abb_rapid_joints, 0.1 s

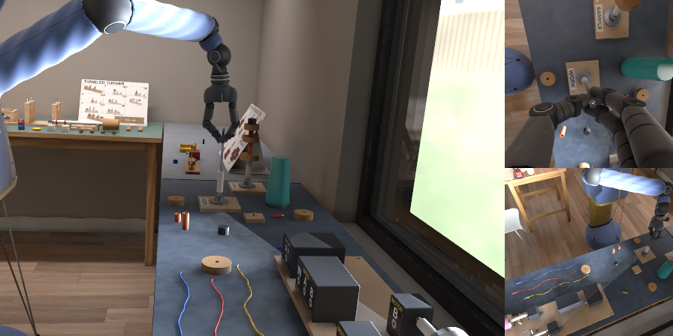R joints 125 20 -113 84 -78 29 161, 868 -64 241, 11 4 -99, 98 -15 10, 0, tips 0 -10 175, 15 9 178, -15 0 174. Torso joints 506. Base. Camera 684 -1747 529, 17 96 -22, 99 -15 7
MoveAbsJ [124.6,19.5,-113.2,84.2,-77.8,28.6,161.1], vmax, fine, tool0;
g_MoveTo 0.0;
Set_thumb [0.0,-10.2,175.4];
Set_index [15.2,9.3,177.9];
Set_middle [-15.2,0.3,174.4];
Set_torso [506.3];
Set_base [0.0,0.0,0.0];

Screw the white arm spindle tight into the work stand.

MoveAbsJ [125.3,19.5,-115.2,83.5,-75.4,31.3,143.8], vmax, fine, tool0;
Set_thumb [0.0,-12.7,175.4];
Set_index [15.2,11.9,177.9];
Set_middle [-15.2,3.3,174.3];
Set_base [0.0,-0.1,0.0];
